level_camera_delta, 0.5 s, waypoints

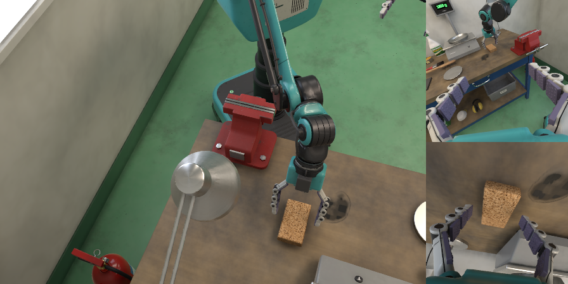R 118 986 391, -14 91 -39, 94 0 -33, 96. L 437 803 848, -63 30 -72, -75 2 66, 116. Camera 1031, -8 84 53, 100 10 0

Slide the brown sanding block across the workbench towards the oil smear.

R510419530500500500520 L500500501500500500500
